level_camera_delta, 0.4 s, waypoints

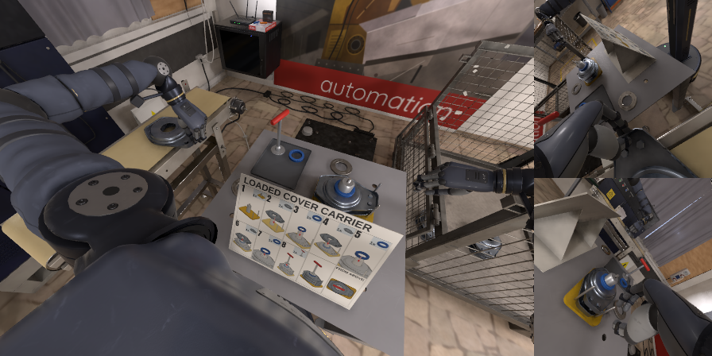R 485 471 298, -15 94 32, -91 -25 33, 22, tips 15 28 124, 24 65 125, 6 65 125, -10 40 66, -21 39 59. L -265 447 500, -22 97 12, -87 -25 43, 1, tips 15 -38 124, 22 -54 125, 6 -55 124, -10 -40 60, -21 -40 54. Base. Head 38 54. Camera 1355, 0 81 59, 100 0 0

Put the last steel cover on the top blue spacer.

R500500500500500500499t500500500i500500500m501499500r500500500l500500500 L511499513500491501499t506460476i496522489m498518489r500499497l500499497 B500500501 E499499
